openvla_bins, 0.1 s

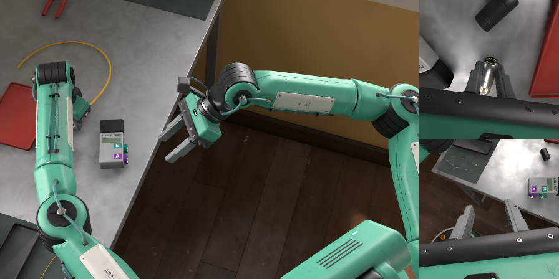R -88 15 1355, -70 59 41, -29 -75 60, 50. L -348 -44 1628, 2 47 88, -87 -43 24, 22. Camera 1345, 4 -57 -82

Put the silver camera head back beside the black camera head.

128 128 128 128 128 128 116 128 129 129 128 128 128 0
